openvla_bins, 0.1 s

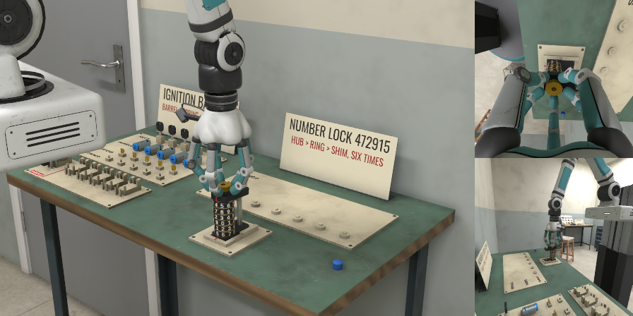R -26 48 1232, 2 94 35, 100 0 -5, 35, tips 0 -26 147, 24 -8 147, 15 21 147, -15 21 147, -25 -8 146. Base. Camera 593, -1 -94 -35

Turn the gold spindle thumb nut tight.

128 128 128 127 90 114 58 128 128 128 128 128 128 128 128 128 128 128 128 128 128 128 128 128 128
